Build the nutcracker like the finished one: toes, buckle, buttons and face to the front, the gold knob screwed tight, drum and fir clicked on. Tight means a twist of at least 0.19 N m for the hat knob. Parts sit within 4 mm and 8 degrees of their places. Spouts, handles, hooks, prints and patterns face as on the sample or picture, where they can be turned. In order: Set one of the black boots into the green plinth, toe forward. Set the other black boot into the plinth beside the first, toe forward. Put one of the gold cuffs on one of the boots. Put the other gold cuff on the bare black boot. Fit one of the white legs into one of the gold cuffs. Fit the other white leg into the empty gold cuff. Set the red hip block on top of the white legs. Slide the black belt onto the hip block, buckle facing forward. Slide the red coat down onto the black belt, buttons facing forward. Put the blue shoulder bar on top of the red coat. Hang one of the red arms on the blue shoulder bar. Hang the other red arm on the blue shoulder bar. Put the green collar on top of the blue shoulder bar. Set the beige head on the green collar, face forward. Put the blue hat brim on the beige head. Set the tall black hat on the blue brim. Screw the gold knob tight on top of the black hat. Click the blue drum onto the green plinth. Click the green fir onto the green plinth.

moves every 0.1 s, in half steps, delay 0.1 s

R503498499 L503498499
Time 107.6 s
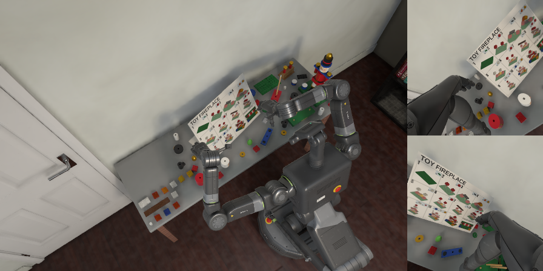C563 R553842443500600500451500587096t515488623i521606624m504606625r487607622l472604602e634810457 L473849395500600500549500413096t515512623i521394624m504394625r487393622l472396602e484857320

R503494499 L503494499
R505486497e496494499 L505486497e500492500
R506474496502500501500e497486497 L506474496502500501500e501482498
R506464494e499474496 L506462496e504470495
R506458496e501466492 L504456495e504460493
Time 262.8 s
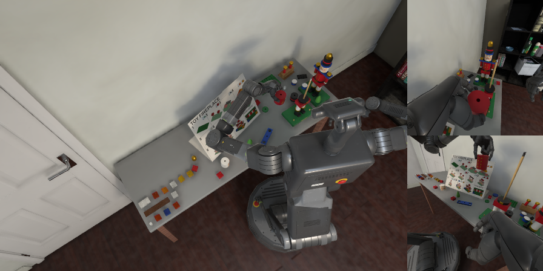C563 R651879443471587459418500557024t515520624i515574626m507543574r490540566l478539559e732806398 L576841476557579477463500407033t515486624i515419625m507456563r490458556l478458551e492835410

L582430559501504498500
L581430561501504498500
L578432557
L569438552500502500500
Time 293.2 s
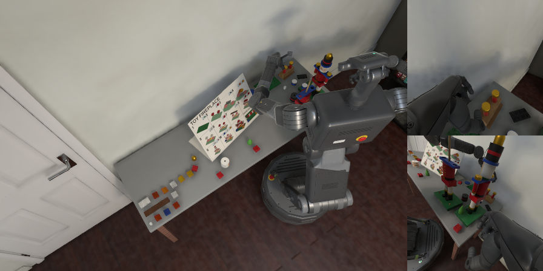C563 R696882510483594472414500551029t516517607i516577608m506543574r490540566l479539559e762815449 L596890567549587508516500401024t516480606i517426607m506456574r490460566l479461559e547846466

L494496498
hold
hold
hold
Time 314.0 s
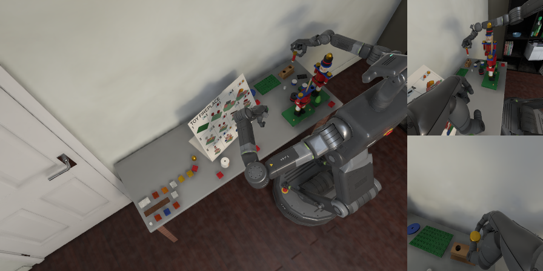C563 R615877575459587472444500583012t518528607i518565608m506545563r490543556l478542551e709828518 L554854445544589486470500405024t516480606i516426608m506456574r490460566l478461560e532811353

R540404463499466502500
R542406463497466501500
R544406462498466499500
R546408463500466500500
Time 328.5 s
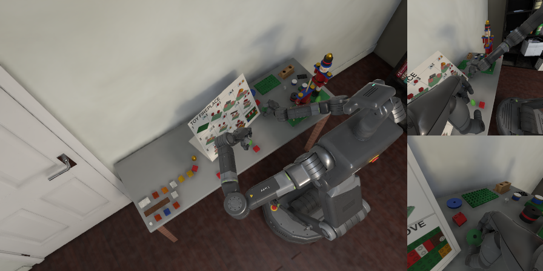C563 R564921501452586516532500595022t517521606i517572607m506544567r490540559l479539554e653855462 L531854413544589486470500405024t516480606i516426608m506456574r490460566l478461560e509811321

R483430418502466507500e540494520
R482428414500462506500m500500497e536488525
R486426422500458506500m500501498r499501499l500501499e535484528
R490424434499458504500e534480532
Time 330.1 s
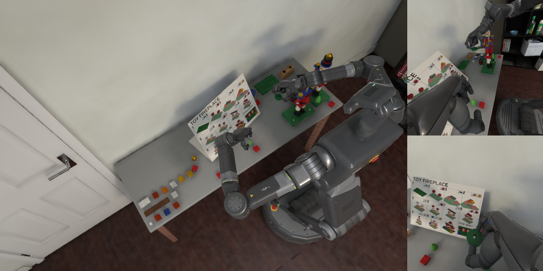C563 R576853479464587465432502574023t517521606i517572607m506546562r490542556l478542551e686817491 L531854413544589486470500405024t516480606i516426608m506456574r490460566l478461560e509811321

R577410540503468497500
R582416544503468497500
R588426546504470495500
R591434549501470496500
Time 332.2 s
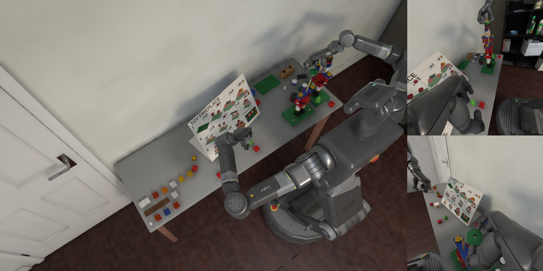C563 R618830499485587452406503535023t517521606i517572607m506546562r490542556l478542551e719801483 L531854413544589486470500405024t516480606i516426608m506456574r490460566l478461560e509811321

R500498500
hold
hold
hold
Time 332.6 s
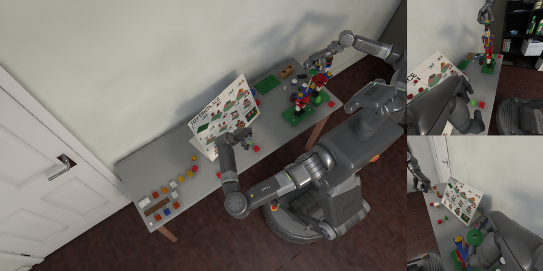C563 R618830499485587452406503535023t517521606i517572607m506546562r490542556l478542551e719800483 L531854413544589486470500405024t516480606i516426608m506456574r490460566l478461560e509810321

hold
Rt499507497i501493499r500501500
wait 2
R496498486505500497500
R490498472510500495500
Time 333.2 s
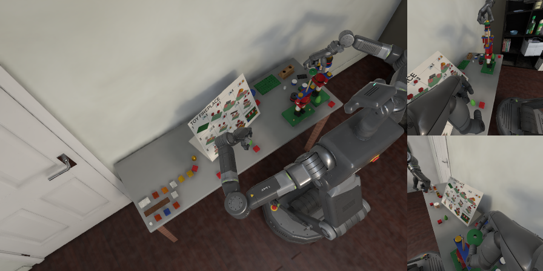C563 R618830499485587452406503535022t516522606i517572608m506546562r490543556l478542551e719800483 L531854413544589486470500405024t516480606i516426608m506456574r490460566l478461560e509810321

R489498465512500496500
R490500467511500497500
R491504476509500497500
R494510481
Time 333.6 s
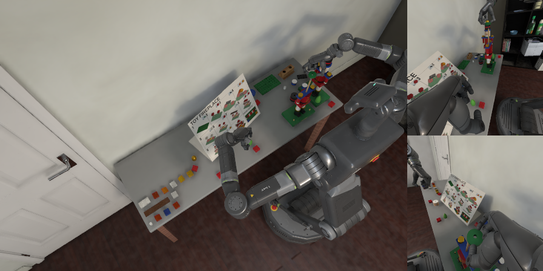C563 R616830494487590459407503535022t516522606i517572608m506546562r490543556l478542551e719799483 L531854413544589486470500405024t516480606i516426608m506456574r490460566l478461560e509810321

R497512491503500499500
R501514496
R502512501
R502510501
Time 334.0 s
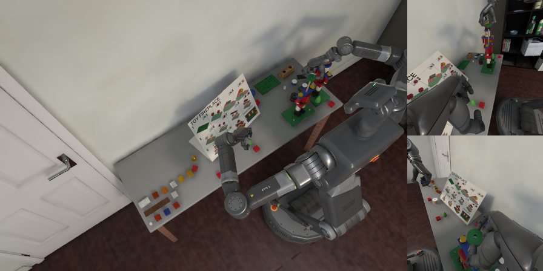C563 R616833491488591461407503535022t516522606i517572608m506546562r490543556l478542551e719799483 L531854413544589486470500405024t516480606i516426608m506456574r490460566l478461560e509810321

R502510501
R500508500
R500506500
hold
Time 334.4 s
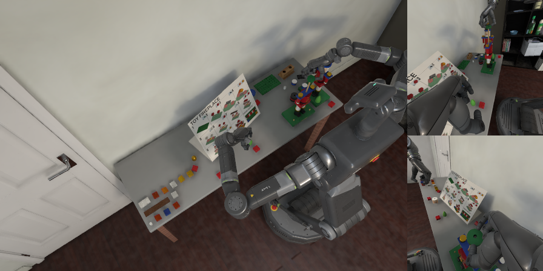C563 R616835491488591461407503536022t516522606i517572608m506546562r490543556l478542551e719800483 L531854413544589486470500405024t516480606i516426608m506456574r490460566l478461560e509810321

Rt501507498i501492498
hold
hold
R501502496501500504500
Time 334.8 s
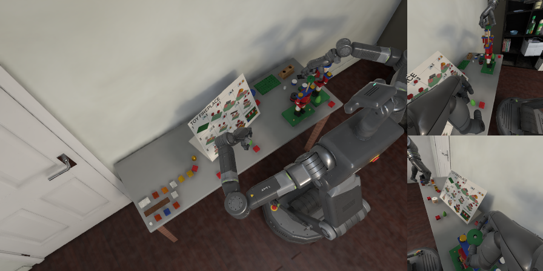C563 R616835492488591461407503535022t516522606i517572608m506546562r490543556l478542551e719800483 L531854413544589486470500405024t516480606i516426608m506456574r490460566l478461560e509810321

R502508494500500506500
R501512496
R501514498
hold
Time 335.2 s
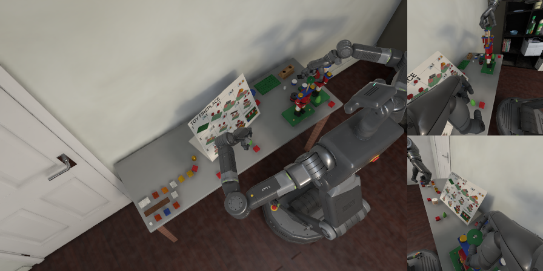C563 R616837491485591461407500535022t516522606i517572608m506546562r490543556l478542551e721801482 L531854413544589486470500405024t516480606i516426608m506456574r490460566l478461560e509810321

hold
hold
R502504501492498504500
R503512503487498508500
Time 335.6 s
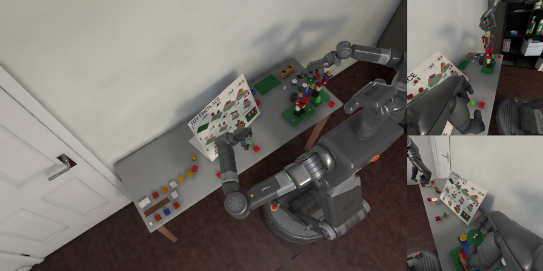C563 R615838491485591461407500536022t516522606i517572608m506546562r490543556l478542551e721801482 L531854413544589486470500405024t516480606i516426608m506456574r490460566l478461560e509810321

R503520505485500508500
R503528505487502506500
R502552501
R502578501497500501500e499522497
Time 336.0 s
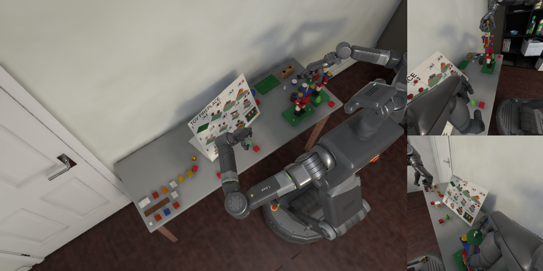C563 R616841491482586453406499535022t516522606i517572608m506546562r490543556l478542551e721803481 L531854413544589486470500405024t516480606i516426608m506456574r490460566l478461560e509810321

R501596498e494524500
R500594500
R501564498
R503534499t501505498i501494498
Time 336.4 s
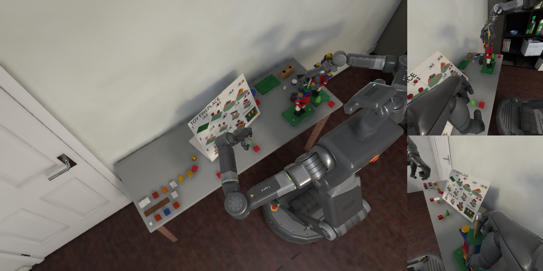C563 R616858491481586452406499535022t516522606i517572608m506546562r490543556l478542551e720808481 L531854413544589486470500405024t516480606i516426608m506456574r490460566l478461560e509811321

Rt500502500i500498500
R500498500t500499500i500501500
R500496500
Rt500498500i500502500
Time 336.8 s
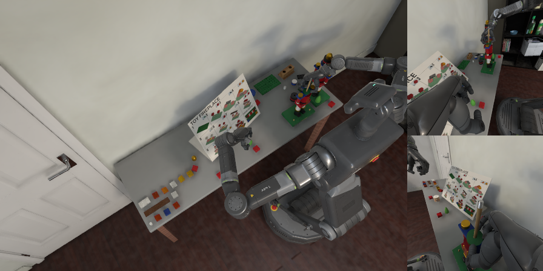C563 R616862491481586452406499535023t516521607i517573609m506546562r490543556l478542551e720810481 L531854413544589486470500405024t516480606i516426608m506456574r490460566l478461560e509811321

Rt498497500i500502500
Rt499494501i499505499m500499502r500499501l500499501
Rt499496500m500498506r500500503
Rm500498507r500499504l501498505
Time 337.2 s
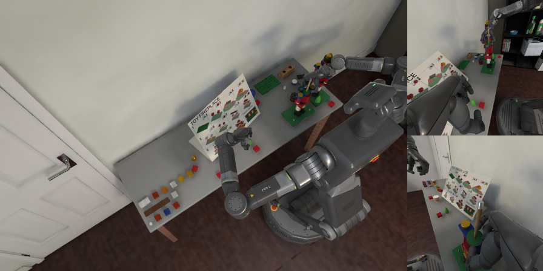C563 R616862491481586452406499535028t515518607i516576608m506545563r490543556l478542551e720810481 L531854413544589486470500405024t516480606i516426608m506456574r490460566l478461560e509811321

Rm500499507r500497505l501499504
Rm500500506r500498506l501499506 Lt501500502i500499503
Rr500500504 Lt501505509i498492511
Rt501500500m500500503r500501503l500499504 Lt503516516i498480516
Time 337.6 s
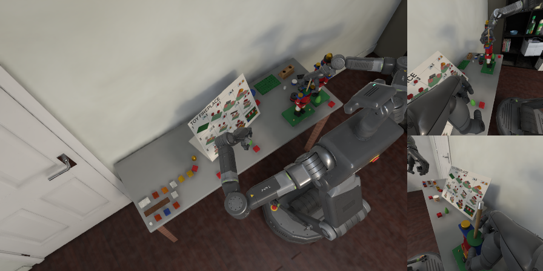C563 R616862491481586452406499535030t515516607i516579608m506543571r490540562l478540556e720810481 L531854413544589486470500405024t516480607i516426608m506456574r490460566l478461560e509811321

Rr500500502l500500502 Lt501526515i499473513
Rl500500501 Lt501527508i501478505
Lt498517502
Lt497507499
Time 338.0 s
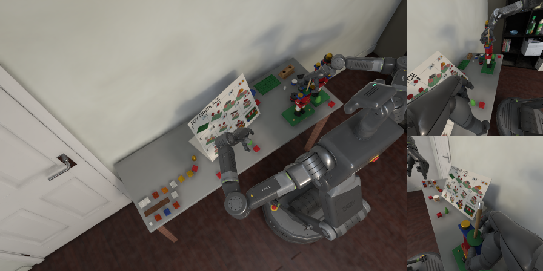C563 R616862491481586452406499535031t516516607i516579608m506543574r490541565l478539559e720810481 L531854413544589486470500405063t518504624i514397625m506456574r490460566l478461560e509811321

Lt497502499
Lt498498500i500501500
R513482506502500501500 L496512507500490500500t499492501i499506501
R528458518505500497500 L490534518499476502500t500487502i500511501
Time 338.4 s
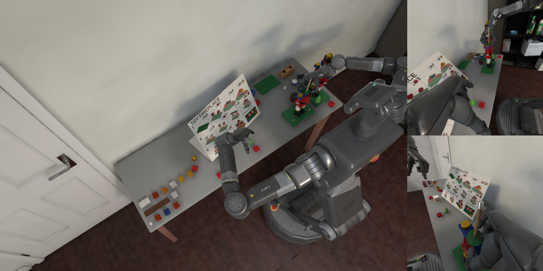C563 R616862491481586452406499535031t516516607i516579608m506543574r490540565l478539559e720810481 L531854413544589486470500405070t515512623i515397625m506456574r490460566l478461560e509811321

R556442523509496497500 L484550524501464503500t500487501i500509499
R584442515510486495500 L485550525501460503500i500505499
R606460499508478496500 L484548522501458503500i500505499
R613484483498470499500 L485546518500458500500t500497498
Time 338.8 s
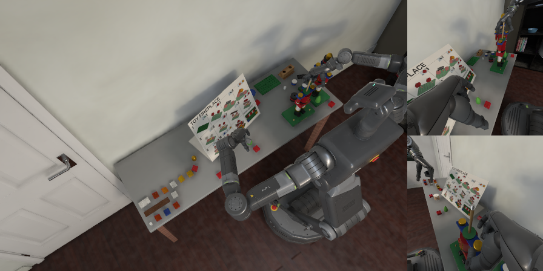C563 R625853495484588456405499532031t516516607i516579607m506543574r490540565l478539559e726804478 L528862418545589496490500401049t515497626i515410625m506456574r490460566l478461560e510811320

R611514476491468501500 L483546513500460500500t500502500i500505500
R604534480487468500500 L480544510501460498500t500495501i500509500m500500498r500500498l501500498
R587540485489472501500 L477542507501460498500t500498500i500501500m499500500r501500500l501500500
R570532485492476499500 L474544502501458496500t500492500i500504500m500500499r500500499l500500499
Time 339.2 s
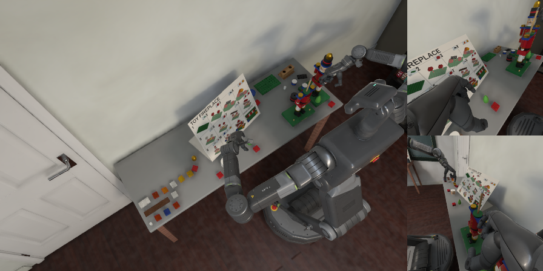C563 R647854491493587452401500513031t516516607i516579607m506543574r490540565l478539559e736800470 L525871421545589508517500402045t515496625i515416626m506456574r490460565l478461559e511811318

R546518490496482499500 L473540498501460496500t500499499i500495500m500500501r500500501l500500501
L471538492501460496500
R505502497 L470534488501458496500
L469532485504458495500
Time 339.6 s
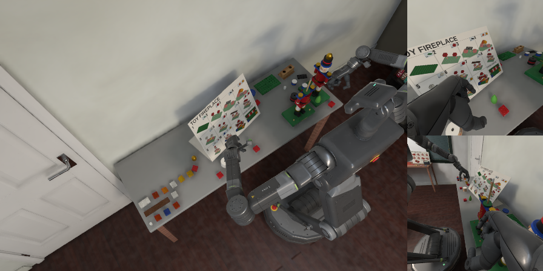C563 R658859489500586448400500500031t516516607i516579607m506543574r490540565l478539559e737799468 L520879421544587521543500410041t515492624i515415626m506456574r490460565l479461559e512811316

L470528482504460495500
L470528482504460495500
L471528480504460495500
L470530477504458495500
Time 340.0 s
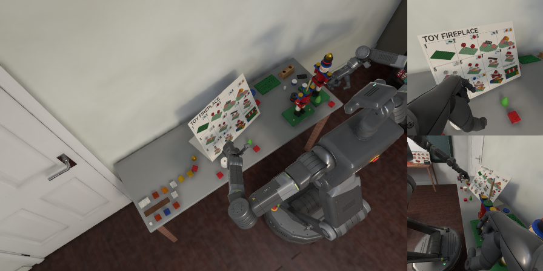C563 R658859489500585448400500500031t516516607i516579607m506543574r490540565l478539559e737799468 L514885419539585534566500425043t515493624i515414626m506456574r490460566l479461560e514812312

L469530473505458497500
L468532468505458497500
L468532464505458497500e567568463
L468530464505460497500
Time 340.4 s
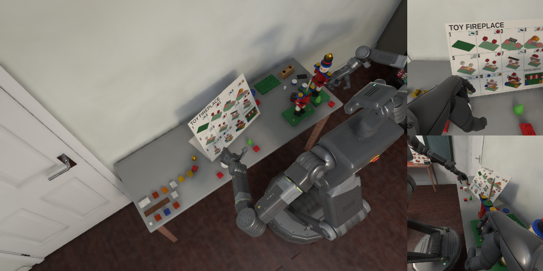C563 R658859489500585448400500500031t516516607i516579607m506543574r490540565l478539559e737799468 L508891414530583547584500446043t515493624i515414626m506456574r490460566l479461560e524823305

R499498502 L468530462504460499500
L469530460504460499500
L470526458505462497500
L469524460507464498500
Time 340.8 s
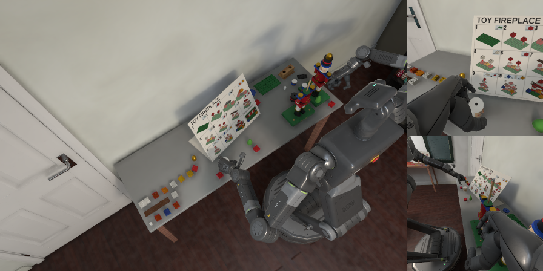C563 R658858489500586448400500500031t516516607i516579607m506543574r490540565l478539559e737799468 L501897407517581556596500470043t515493624i515414626m506456574r490460566l479461560e538836300

L477518469504472499500
hold
hold
hold
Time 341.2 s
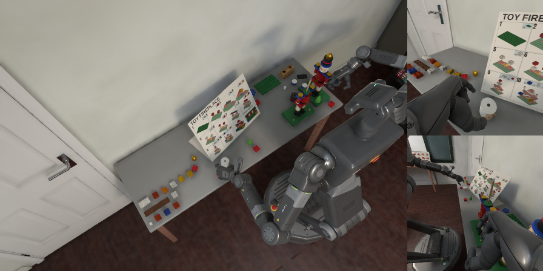C563 R658858489500586448400500500031t516516607i516579607m506543574r490540565l478539559e737799468 L497901400507579561599500489043t515493624i515414626m506456574r490460566l479461560e549844299

hold
hold
R497500501 L497500503
R497500503
L495500503
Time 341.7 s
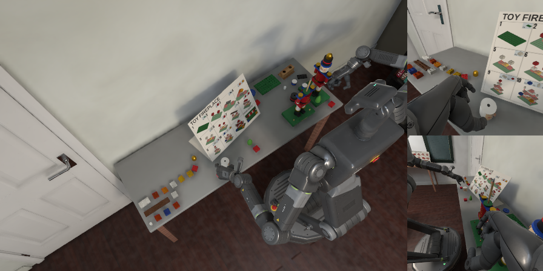C563 R658859489500586448400500500031t516516607i516579607m506543574r490540565l478539559e737799468 L496901401507579561599500489043t515493624i515414626m506456574r490460566l479461560e549844299

hold
hold
L499500502
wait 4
L501528522
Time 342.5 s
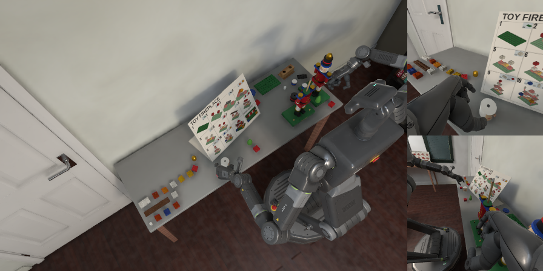C563 R657859489500586448400500500031t516516607i516579607m506543574r490540565l478539559e737799468 L496901401507579561599500489043t515493624i515414626m506456574r490460566l479461560e549844299

L505554542
R497500501 L507560549
L504546539t500496500i500502500
L503530524t500494500i500504500
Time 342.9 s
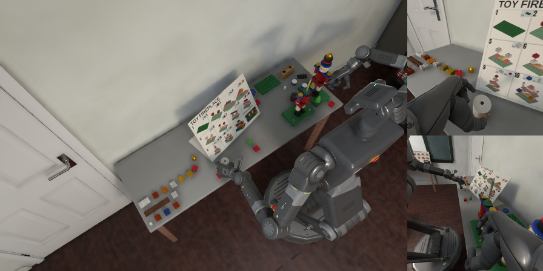C563 R657859489500586448400500500031t516516607i516579607m506543574r490540565l478539559e737799468 L497910408507579561599500489043t515493624i515414626m506456574r490460566l479461560e551851306

L501518515i500504500
L499510508t500496500i500504500
L499506504t500496500i500505500
hold
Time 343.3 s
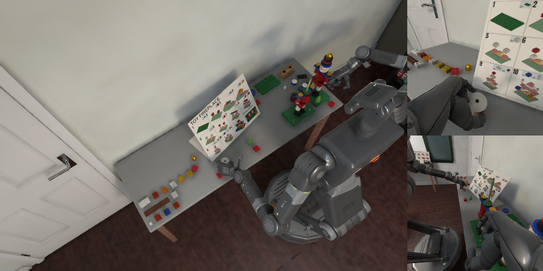C563 R657859489500586448400500500031t516516607i516579607m506543574r490540565l478539559e737800468 L497913411507579561599500489035t515487624i515418626m506456574r490460566l479461560e552855310

Lt500497500i500505500
Lt500497500i500505500
Lt500497500i500505500
hold
Lt501490499i501510498m500500498r500500498l500500498
Lt502484498i502516497m500500497r500500497l501500497
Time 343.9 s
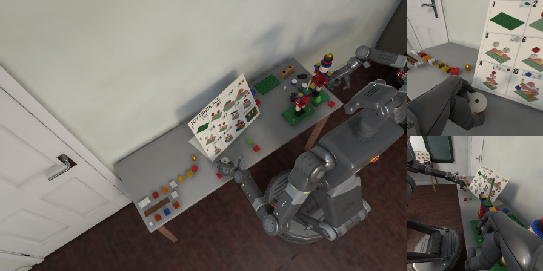C563 R657859489500585448400500500031t516516607i516579607m506543574r490540565l478539559e737800468 L498913411507579561599500489030t515484624i515423626m506456574r490460566l479461560e552855310

Lt502483497i502516497m500500497
Lt501481497i501517497m500500497r500500497l501499497
L498498499m500500497r500500497
Lm500500497l500500498
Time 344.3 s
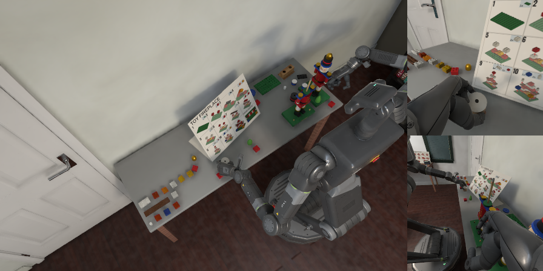C563 R657859489500585448400500500031t516516607i516579607m506543574r490540565l478539559e737800468 L498913411507579561599500489027t515483624i515425625m506456570r490460562l479460556e552855310

Lm500500497r500500497l500500498
hold
Li503518496m500500497r500499497l500499498
hold
L503488505502502501500m500500497r500499498l500499498e491490495
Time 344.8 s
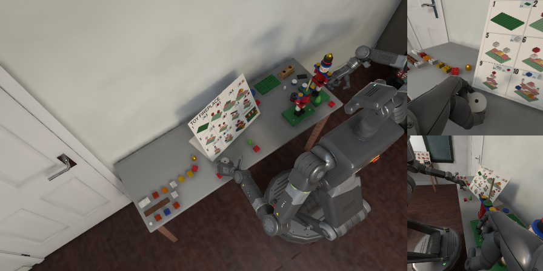C563 R657859489500586448400500500031t516516607i516579607m506543574r490540565l478539559e737800468 L497913411507579561599500489027t515482624i514425625m506456567r490460559l479460553e552855310

L513468513503508499500e478480489
L528448524504518499500e463468484
L546438539507528498500m500499499r500499499l500499499
L558432549508536496500
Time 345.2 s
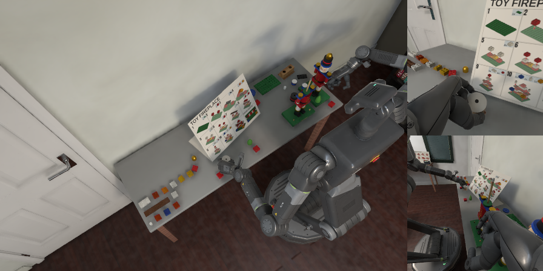C563 R657859489500586448400500500031t516516607i516579607m506543574r490540565l478539559e737799468 L500908413510578562599500483027t515483624i515425625m506456564r490459557l478459552e549852308

L566430556508540496500
L569428559509542497500
L570430561509542497500
L572428562508540494500
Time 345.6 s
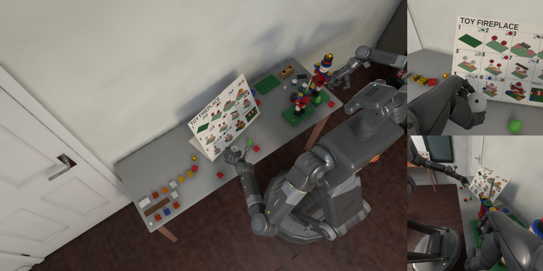C563 R657859489500586448400500500031t516516607i516579607m506543574r490540565l478539559e737799468 L513895423527574561591500459028t515483624i515425625m506455563r490458556l478458551e537843308

L572428562506538494500
L574428563506536496500
L572428562503534497500
L574426563503532497500e453484565
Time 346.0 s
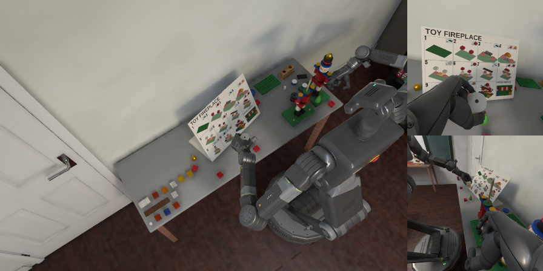C563 R657859489500586448400500500031t516516607i516579607m506543574r490540565l478539559e737799468 L528881435544570555578500437028t515483624i515425625m506455563r490458556l478458551e525836315

L572426562501530498500e462494570
L574424563501528498500
L576424563500528500500
L578428562500526500500
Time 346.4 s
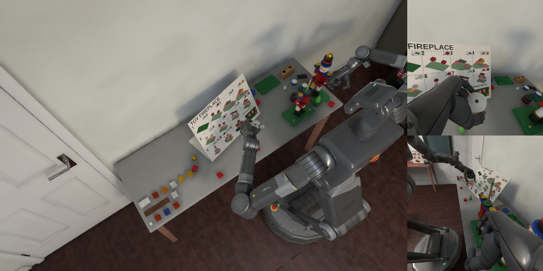C563 R657859489500586448400500500031t516516607i516579607m506543574r490540565l478539559e737799468 L543867447556569546564500423028t515483624i515425625m506455563r490458556l478458551e517835328

L578428562499526502500
L580430563499526502500
L580432563499526502500
L581434561499524504500
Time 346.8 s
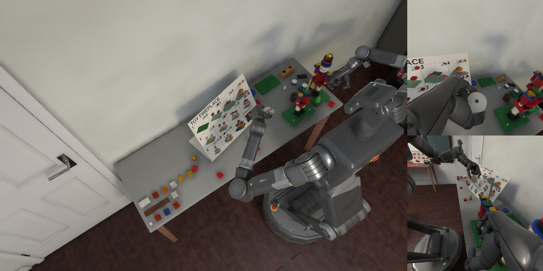C563 R657859489500585448400500500031t516516607i516579607m506543574r490540565l478539559e737799468 L559853459562570535549500413028t515483624i515425625m506455563r490458556l478458551e516840348

L583432561499524504500
L583434561498524506500
L584434564498526506500
L585436562500524506500
